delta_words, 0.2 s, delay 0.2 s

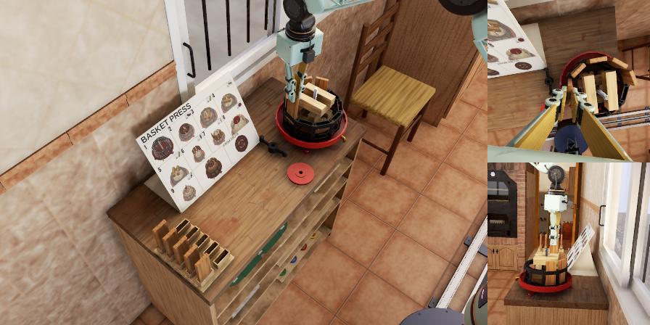R 166 966 1075, 1 100 0, 85 -1 53, 11. Camera 2051, -1 78 63, 100 1 0

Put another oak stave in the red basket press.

R down 45 tipaway 0 close 11
